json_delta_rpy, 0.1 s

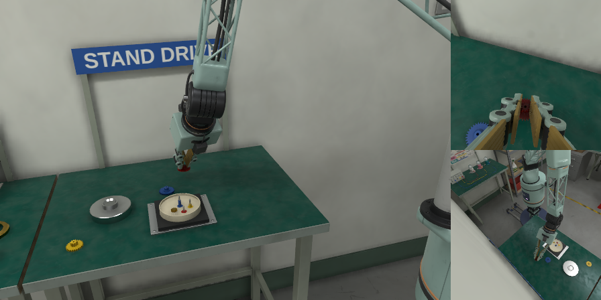R 599 602 72, 63 12 -77, 19 -98 -1, 15. Base. Camera -438 714 585, 88 -21 -42, -25 -97 -4

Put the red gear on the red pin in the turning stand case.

{"arm": {"position": {"x": -20.6, "y": 2.3, "z": 6.9}, "rotation": {"roll": -0.2, "pitch": 0.2, "yaw": 1.8}, "grip": 0.00}}
